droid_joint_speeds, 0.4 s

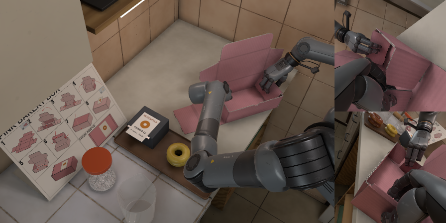R joints 18 50 -31 95 83 -61 -62, 525 -228 948, 7 0 -100, 17 98 2, 18, tips 17 30 123, 25 64 124, 6 64 124, -13 42 59. L joints 31 27 -46 84 72 -44 -84, 588 -4 944, 49 -20 -85, 27 96 -7, 0, tips 16 -41 122, 24 -55 124, 6 -53 123, -14 -43 57. Torso joints 850. Base. Camera -93 639 1995, 54 -32 -78, -51 -86 1

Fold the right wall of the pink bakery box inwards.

[0.04, -0.10, 0.06, -0.26, 0.21, -0.03, -0.32, 0.98, -0.005, -0.020, 0.007, 0.002, 0.006, 0.000, 0.000, 0.007, 0.003, 0.000, 0.002, -0.006, 0.01, -0.01, 0.00, -0.03, 0.01, 0.00, -0.01, 1.00, 0.000, 0.000, 0.000, 0.000, 0.000, 0.000, 0.000, 0.000, 0.000, 0.000, 0.000, 0.000, 0.000, 0.000, 0.000, 0.000]
